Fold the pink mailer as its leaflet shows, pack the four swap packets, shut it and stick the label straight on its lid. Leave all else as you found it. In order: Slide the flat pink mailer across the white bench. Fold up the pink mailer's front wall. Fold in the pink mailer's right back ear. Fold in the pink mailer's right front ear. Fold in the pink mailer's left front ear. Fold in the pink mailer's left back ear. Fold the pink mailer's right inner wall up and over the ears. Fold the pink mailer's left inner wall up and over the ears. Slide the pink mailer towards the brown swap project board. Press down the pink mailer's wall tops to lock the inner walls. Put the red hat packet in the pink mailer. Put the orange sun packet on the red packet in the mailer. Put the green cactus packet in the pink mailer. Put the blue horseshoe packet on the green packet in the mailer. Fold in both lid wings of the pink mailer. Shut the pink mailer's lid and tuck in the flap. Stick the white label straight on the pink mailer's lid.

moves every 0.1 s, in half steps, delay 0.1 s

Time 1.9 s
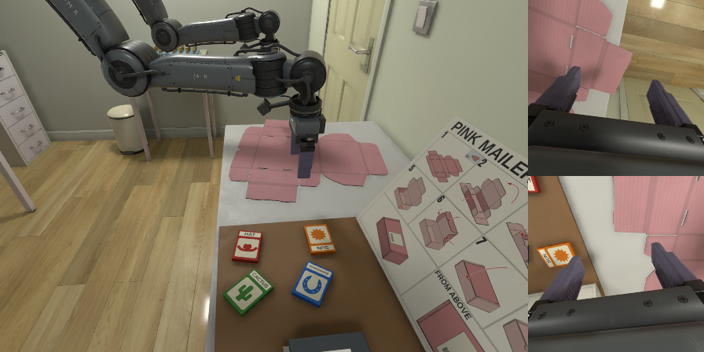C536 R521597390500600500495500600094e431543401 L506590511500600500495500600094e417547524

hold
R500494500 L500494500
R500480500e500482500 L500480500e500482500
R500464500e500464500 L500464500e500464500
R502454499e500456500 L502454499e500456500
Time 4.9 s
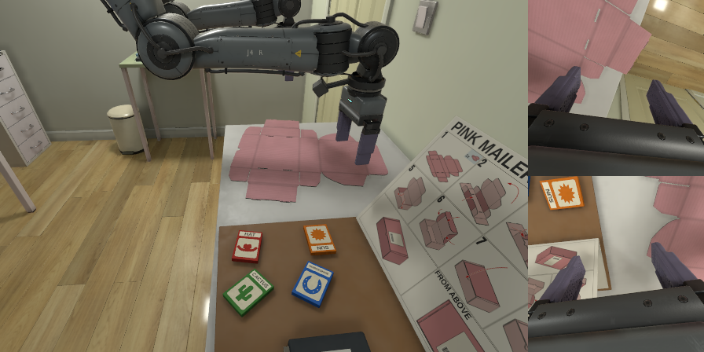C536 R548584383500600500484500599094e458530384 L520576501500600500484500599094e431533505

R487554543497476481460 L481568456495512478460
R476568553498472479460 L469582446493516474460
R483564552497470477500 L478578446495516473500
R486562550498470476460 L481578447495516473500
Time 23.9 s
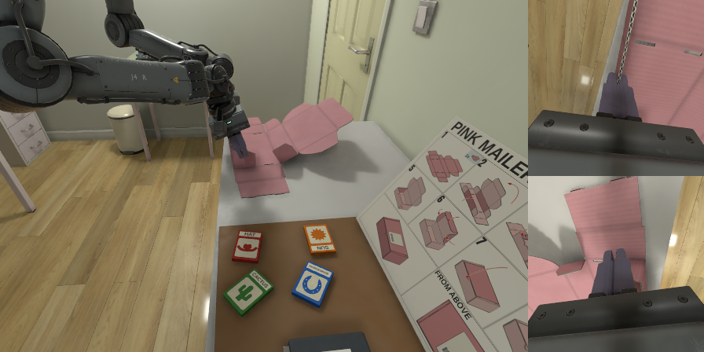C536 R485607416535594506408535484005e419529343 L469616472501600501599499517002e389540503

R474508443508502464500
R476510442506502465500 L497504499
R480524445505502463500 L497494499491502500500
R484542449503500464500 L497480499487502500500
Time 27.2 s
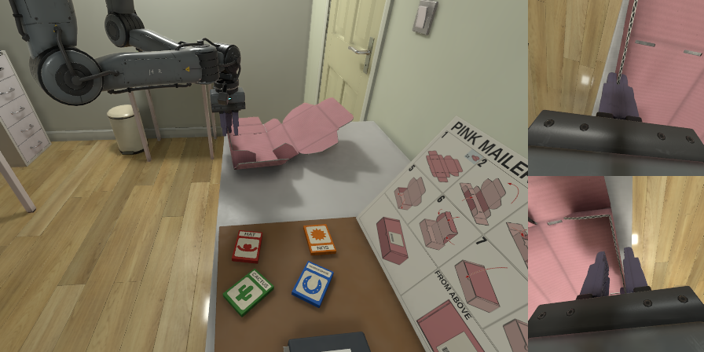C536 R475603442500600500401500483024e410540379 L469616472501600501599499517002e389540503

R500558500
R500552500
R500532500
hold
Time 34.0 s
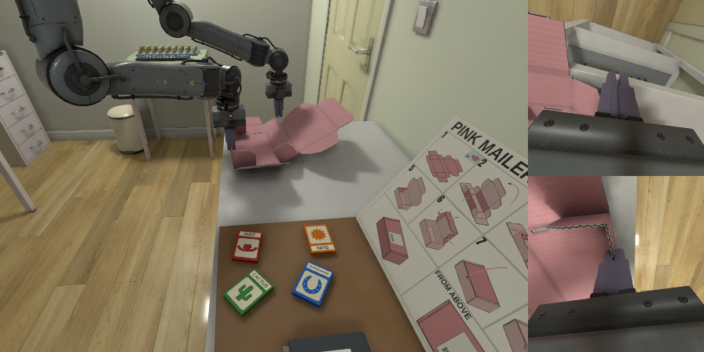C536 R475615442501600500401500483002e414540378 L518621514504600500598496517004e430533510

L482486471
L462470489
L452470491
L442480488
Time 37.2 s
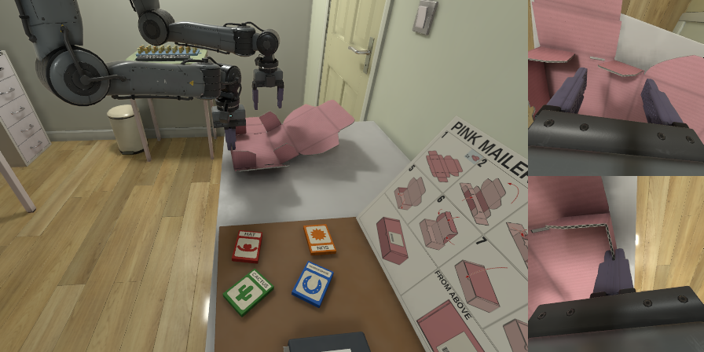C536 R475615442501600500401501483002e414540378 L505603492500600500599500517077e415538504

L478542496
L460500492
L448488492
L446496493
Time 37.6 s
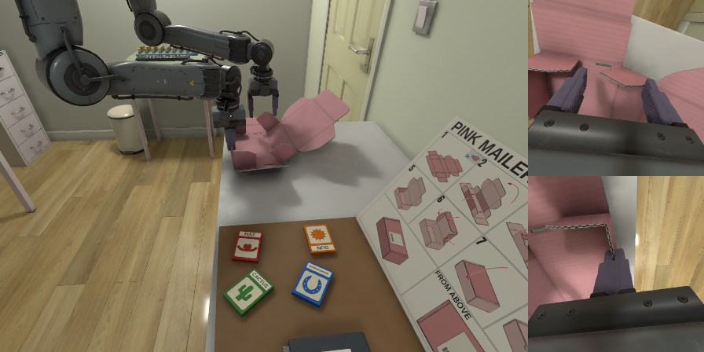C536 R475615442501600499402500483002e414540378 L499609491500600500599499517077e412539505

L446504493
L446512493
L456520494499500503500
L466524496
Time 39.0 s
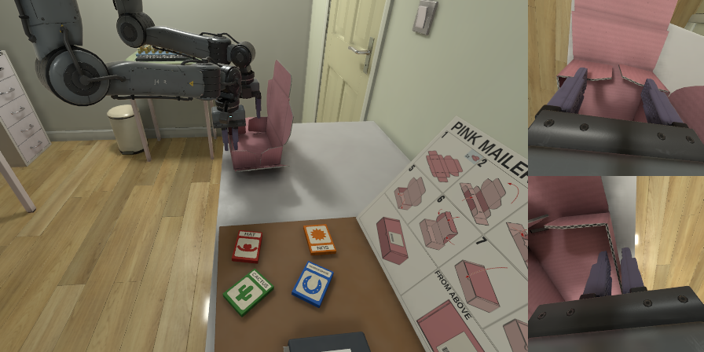C536 R474616442500600500401500483018e414540378 L485610489502600500599498517077e397540507

hold
Re505500497
Re515500494
Re523500492
Re526500493
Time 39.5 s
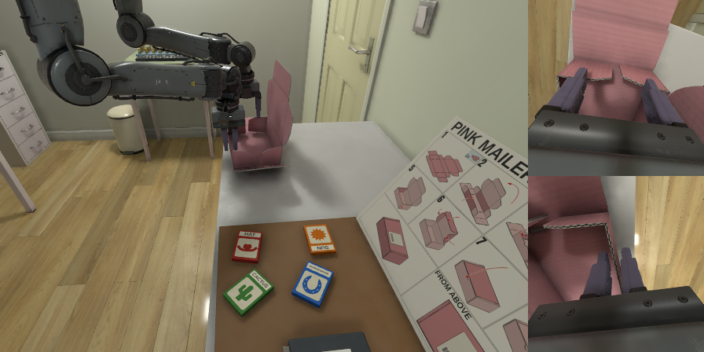C536 R474616442500600500401500484018e415540378 L485610489501600500599499517077e397540507

Re527500495
Re529498496
Re534496495
Re538496495
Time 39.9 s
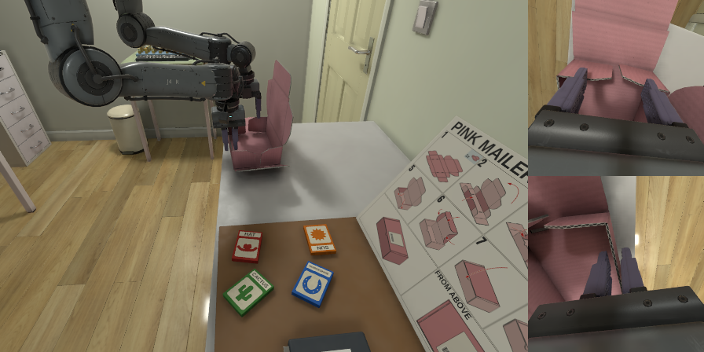C536 R474616442501600500401501484018e421540376 L485610489501600500599499517077e397540507

Re540494494
R502482499501500502536e522498504 L501512502499500503490
R504440498503504501500e470508532
R506420490506510499500
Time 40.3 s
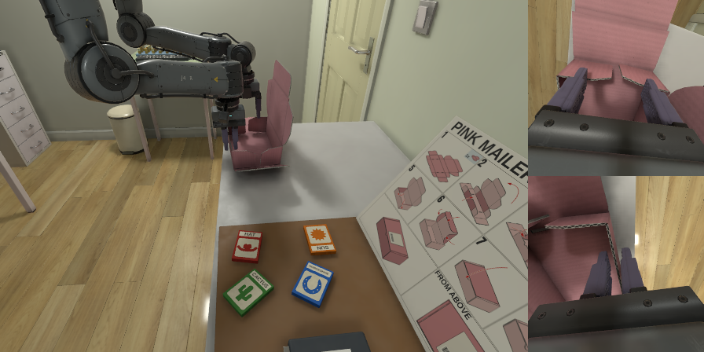C536 R474614442500600500401500484018e429539375 L485610489501600500599499516077e397540507

R510440472510522497500
R515464460513530495500
R518474457515534494500
R517478459517534493500
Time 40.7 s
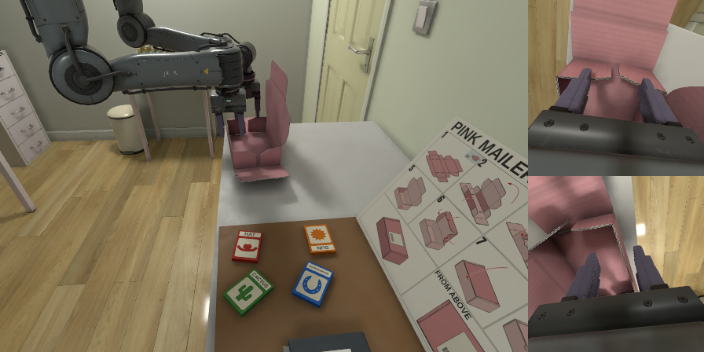C536 R477601437504600508400504498055e415540380 L486611489501600500599499516067e397540506

R518480461517534493500
R520484462517534493500
R522488461517534493500
R523492458517532493500
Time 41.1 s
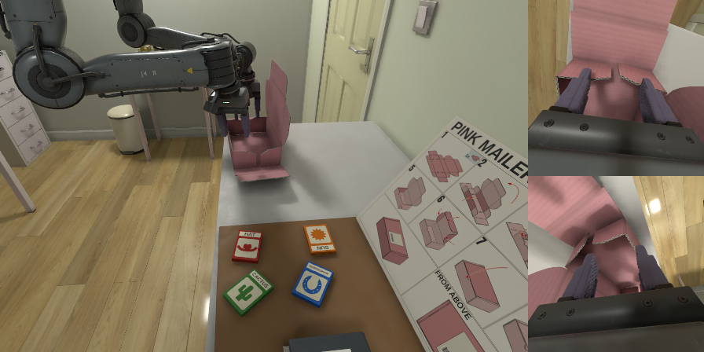C536 R481596429512598518403507525054e408539372 L486611489501600500599499517067e398540506

R524498460517532493500
R527502461517534493500
R527504461517534493500
R527504461517534493500
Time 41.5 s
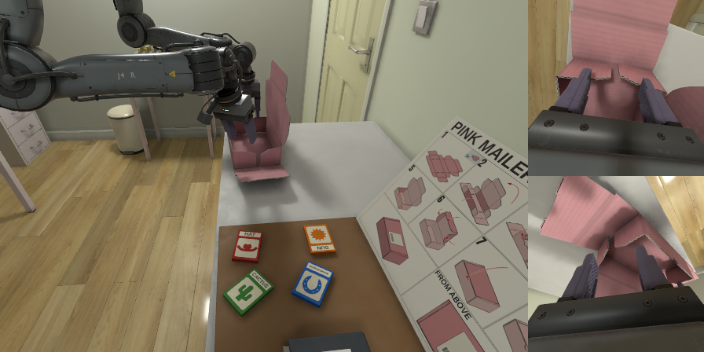C536 R487596420522594526413506549054e402536362 L486611489501600500599499517067e398540506

R527504461517532493500
R526504459517532493500
R526506459517534493500
R527506461517534493500e469496514
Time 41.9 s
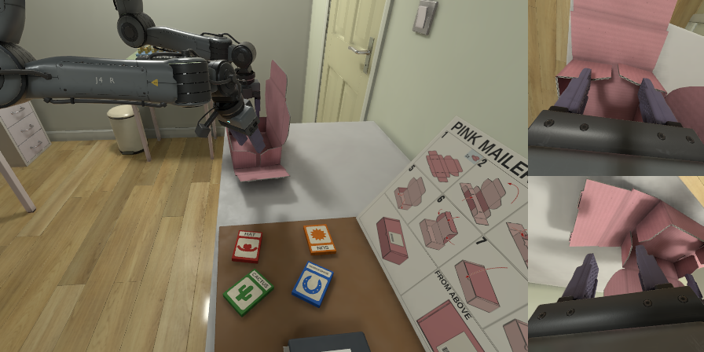C536 R493596411534589531429502570054e396534359 L486611489501600500599499517067e398540506

R527506461517534493500
R525506462517534493500
R524506460517534493500
R527504461517532493500
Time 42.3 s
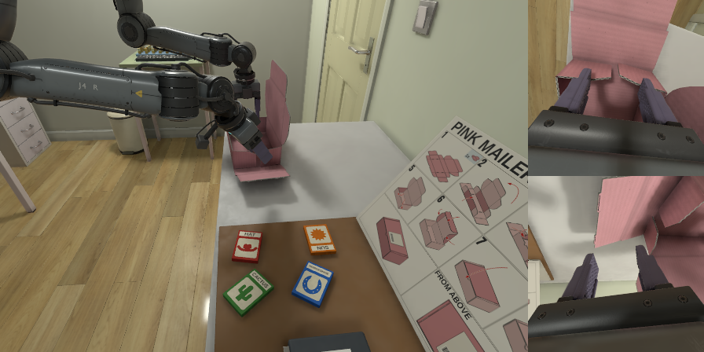C536 R499598403546583532449495586054e390533362 L486611489501600500599499517067e398540506

R528504460517532493500
R527506461517534493500
R525506462517534493500
R521504468513528495500
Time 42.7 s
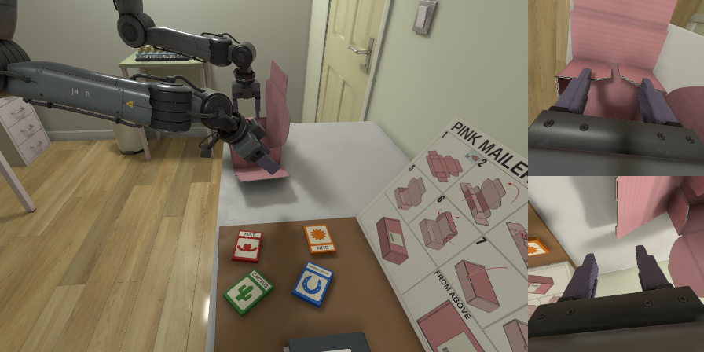C536 R505599394558576529472485595054e388533366 L486611489501600500599499517067e398540506

R513502482508516498500
hold
R499500498
hold
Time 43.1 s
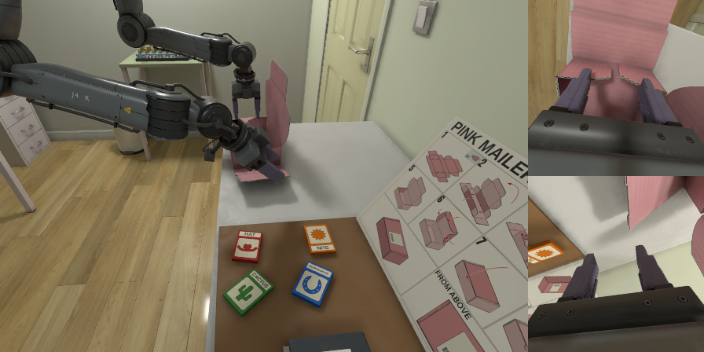C536 R508599390563573526484479596054e388534369 L486611489501600500599499517067e398540506

R499512498
R501542493
R501568488
R501576488
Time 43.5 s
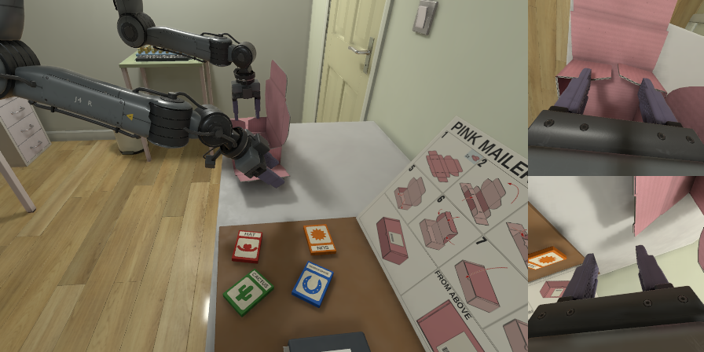C536 R508606389563573526484479596054e389534369 L486611489501600500599499517067e398540506

R500572491
R498560501
R497532515
R494478535505500502500
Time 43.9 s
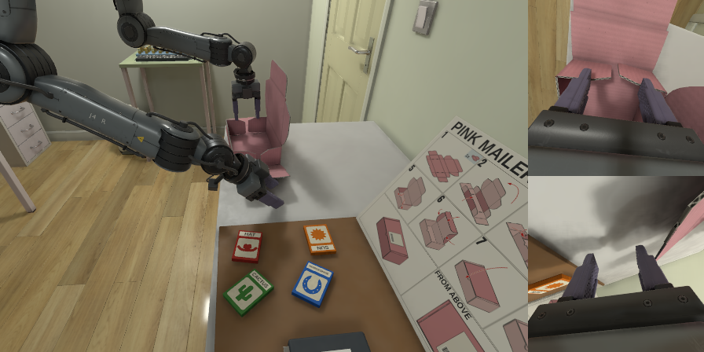C536 R508620388563573526484479596054e395536370 L486611489501600500599499517067e397540506

R490438549510500502500
R487430561513500502500
R486440576515500503500 L494512501
R484452585515498503500
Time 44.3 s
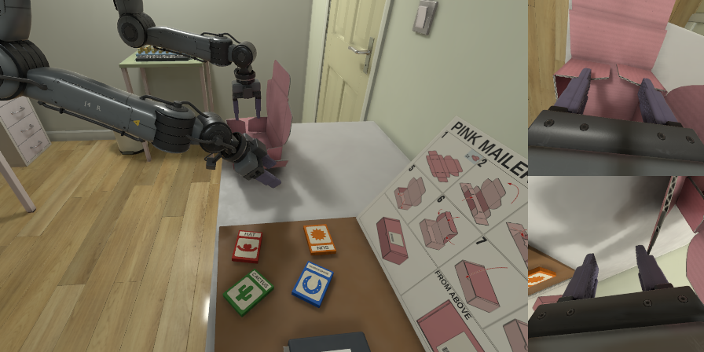C536 R506608399563571532485471595054e390535373 L486610489502600500599498517067e398540507

R482464589514498501500
R481478592514500501500
R481492592511500503500
R483508582e493500547
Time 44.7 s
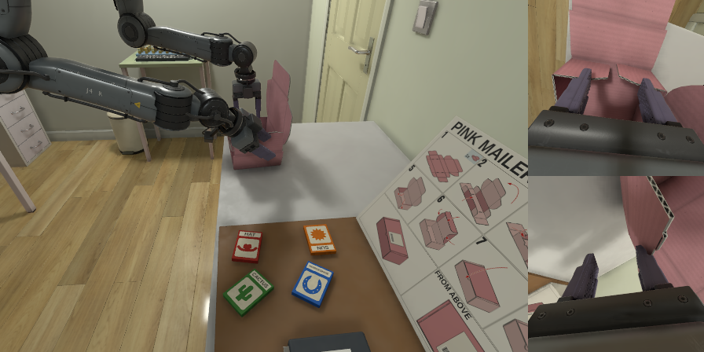C536 R503599418562568540485461591054e386534380 L486610489501600500599499517067e398540506

R487518566502500499500e498500542
R489528551
R491538546496500500500
R492538540484500500500
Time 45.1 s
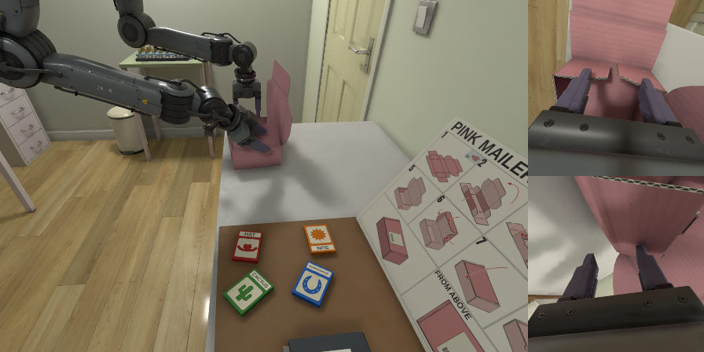C536 R501604432562568541485459590054e385534389 L486610489501600500599499517067e398540506

R492532532475498495500
R493528522468498495500
R493522508469500496500e509502509
hold
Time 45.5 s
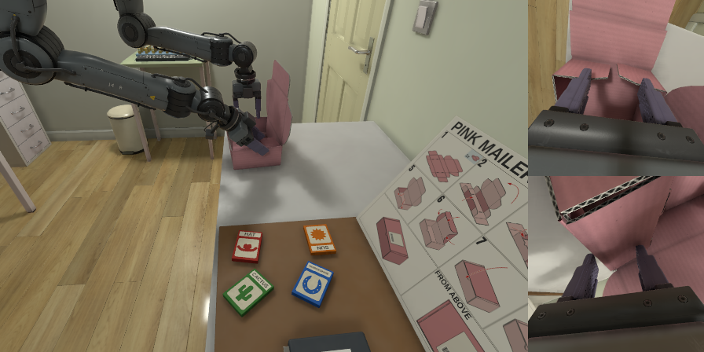C536 R500611438563572528483478596054e386534395 L486610489501600500599499517067e398540506

R497504495493500499500
hold
R499502498500500500500
hold
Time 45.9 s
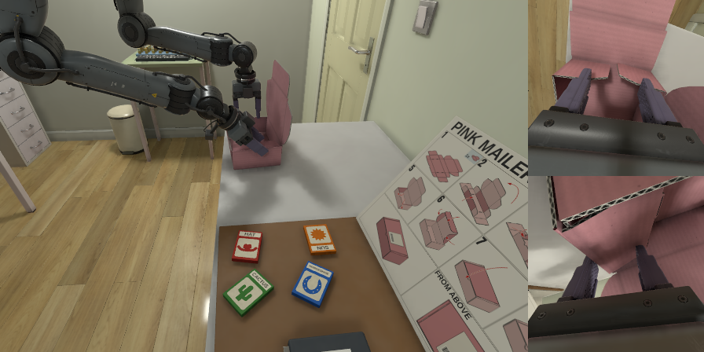C536 R500611438564573524483483597054e387535395 L486610489501600500599499517067e398540506

hold
hold
R498514496486500499494
R500528491470500495500
R500538487465500494500
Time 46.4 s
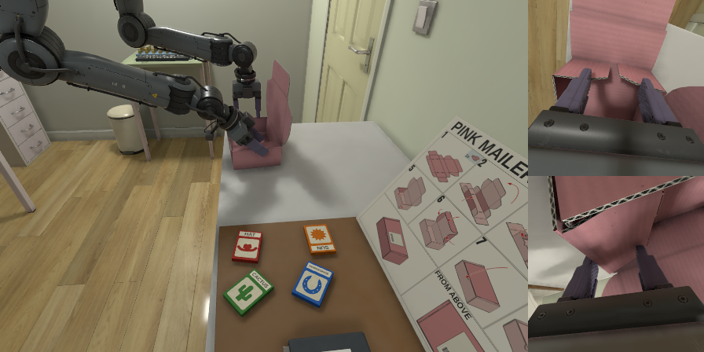C536 R500612437565573521483486598054e388535395 L486610489501600500599499517067e398540506

R499538480466500496500e532508508
R499524480471500497494e527508504
R500510482478502496500e517504507
R500504484480502497494
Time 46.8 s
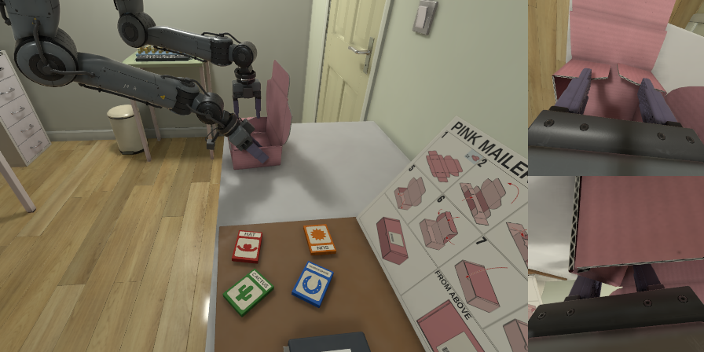C536 R500619434568574504483510598043e393536397 L486610489501600500599499517067e398540506

R500502484481500499500
R501502481488502499494
hold
R500504484504502500494
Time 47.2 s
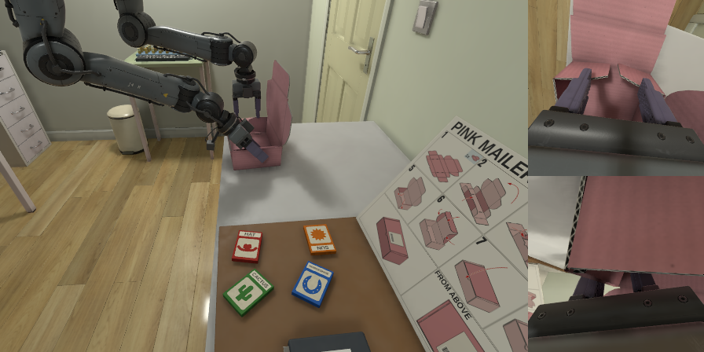C536 R500619434569573497483520596034e395536399 L486610490501600500599499517066e398540506

R501504488513502502500
R501504493518502504494
R500504496518502504500
R499504494510502502494
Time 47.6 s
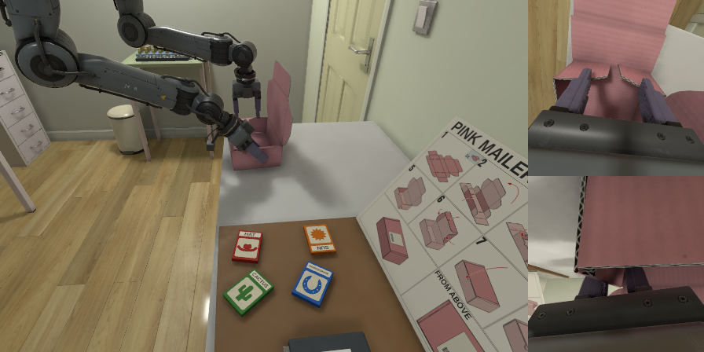C536 R500619433567574504483510598025e393536396 L486610489501600500599499517066e398540506

hold
R499502494498500501494
hold
R500502496496502500494
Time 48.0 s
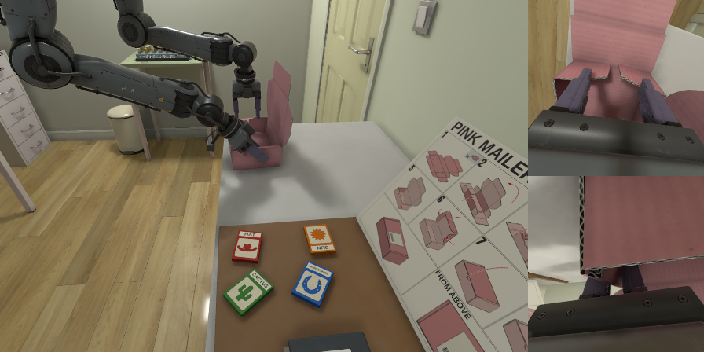C536 R500619433566574509483504598018e392536394 L486610489501600500599499517067e398540506

hold
R498502496496502500494
hold
hold
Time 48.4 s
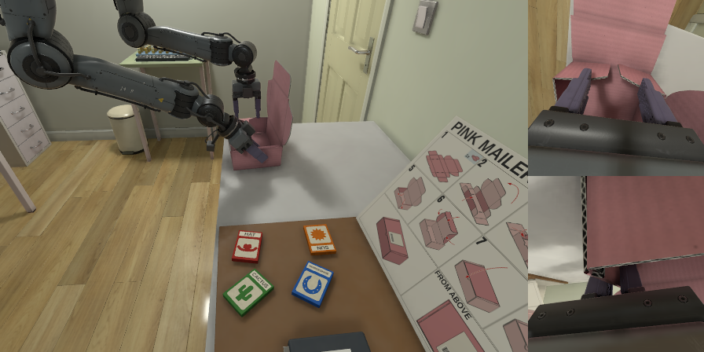C536 R500619433566574510483503598015e392536394 L486610489501600500599499517066e398540506

hold
R499502498495502498495
R499502498495502498504
hold
hold
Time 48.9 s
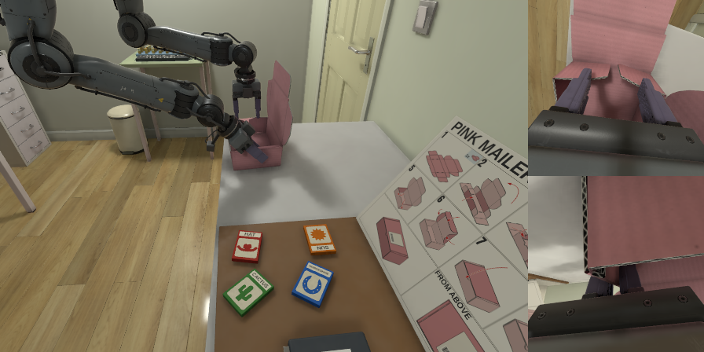C536 R501619433566574509483503599015e392536394 L486610489501600500599499517066e398540506

R499510498495500498509
R497518499
R498528501
R498534501
R497538499
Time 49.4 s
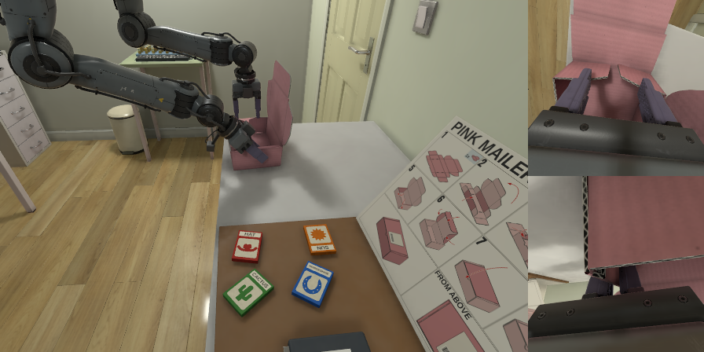C536 R501619433567574509483504598015e392536394 L486610489501600500599499517066e398540506

R496528500498500501510
R497526499497500499505
R498524501
R499526503
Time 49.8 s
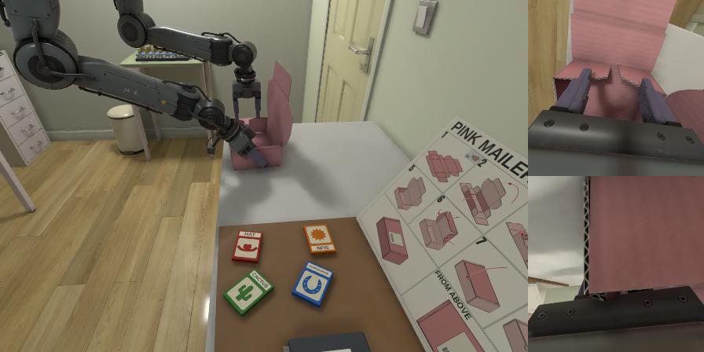C536 R500622432565576508483505598027e394537395 L486610489501600500599499517066e398540506

R499526503
hold
hold
hold
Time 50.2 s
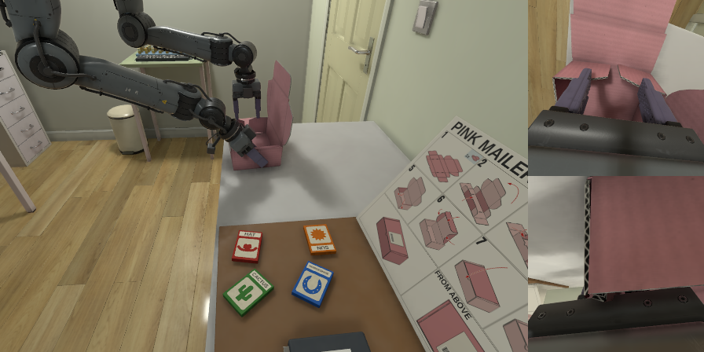C536 R500622432564577507483505598022e394537395 L486610489501600500599499517066e398540506

R501524502
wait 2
R501516502502502490500 L488484511497492499494
R501506502 L481460524494484494500
R501498502504502491500 L478462527493478488500
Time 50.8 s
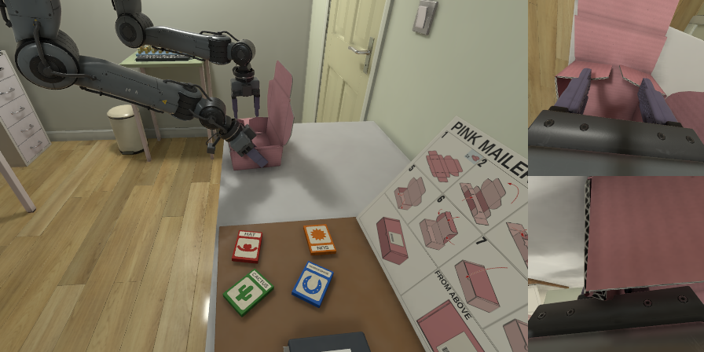C536 R500622432564577507483505598022e394537395 L485608490502600499598499521067e396540506

R499494503 L478484523493474488500
R499494503 L486498512495482491500
L497500504498494496494
R503500501500500496494 L501500502500498500500
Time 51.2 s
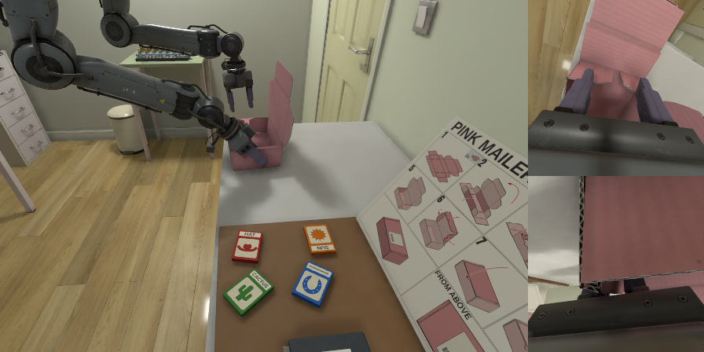C536 R500621433565575508484504599022e393537395 L481604494510599495594492535055e386540504

R503500501501500497500 L493502508497488495494
L483502516493476488500e458494484
L475504518490470485496e447490474
L476502519490470485500e447486465
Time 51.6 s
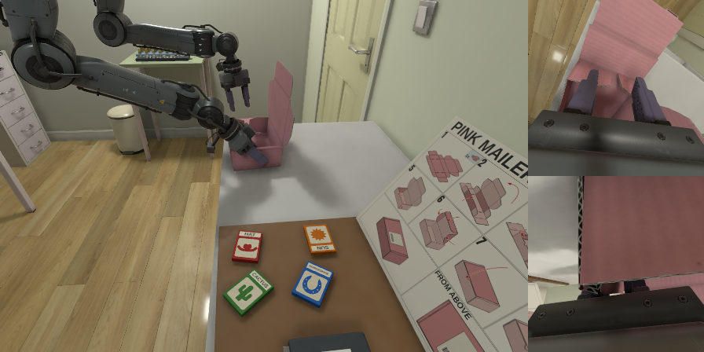C536 R501621433566574508484503599020e393537395 L479604496516598493588489546044e381539502

R499502498499500498494 L477502521492468484500e451482456
L477502521492468484500e456478447
R500502500497500499495 L476502519492468484500e461478448
L478502518492468484500e461480466
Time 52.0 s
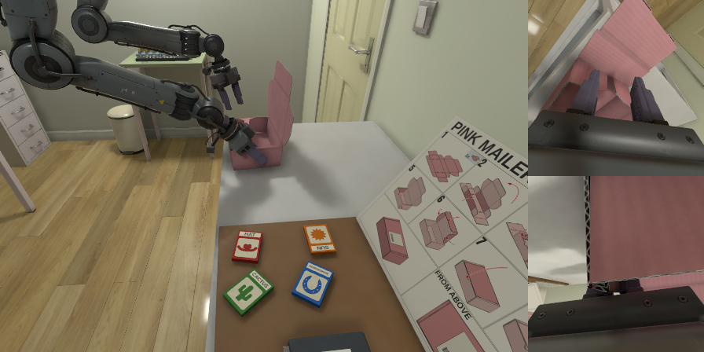C536 R500620433566574509483503599013e393536394 L474604501530595492573483567044e371535492

L477504521492468484500e460482489
L478502523491470482500e460482494
L477502521491470482500e461482498
L478502518490468485500e462480500
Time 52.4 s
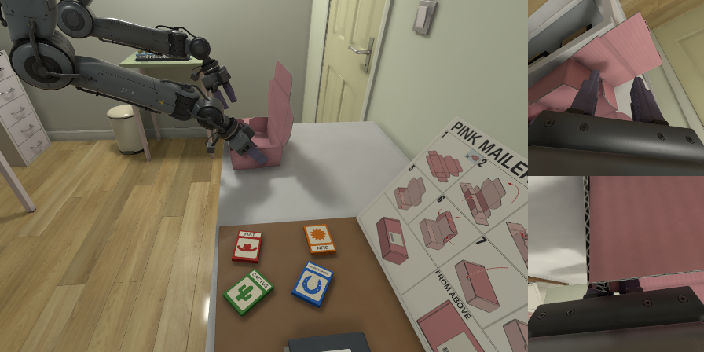C536 R500620433566574509483503599013e393537394 L469605506543590494552481583044e362531487

L476502519490468485500e461480507
R500502500497500499500 L477502521492470484500e463480506
L477502521492470484500e468480495
L479502520489468483500e469480501
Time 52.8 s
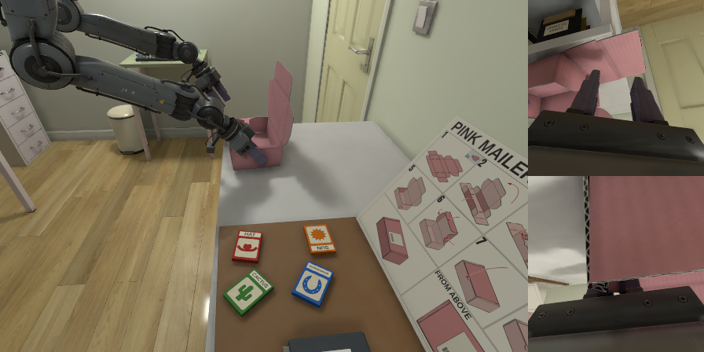C536 R500620433566574509483502599013e393536394 L464605510554584499529482594044e354526488

L478504518489468483500e472482499
L477508521492470484500e476484497
R501502497505500502500 L479518520490470485500e482488505
R500502496515500503500 L483532523487470484500e493496504
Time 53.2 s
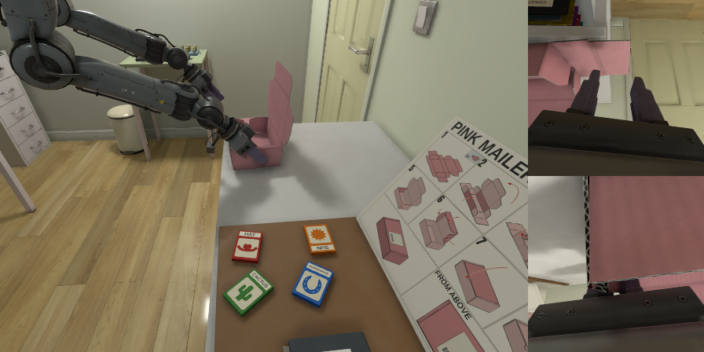C536 R500620433566574510483502599013e393537394 L459606514564577507503488599044e348523487

R501502493522500504500 L485558524485474485500e513510502
R501502493525500505500 L493582522486478487500e532526510
R502502495517500502500 L522564520491486491500e544532515
R501502497 L554526516e550532512
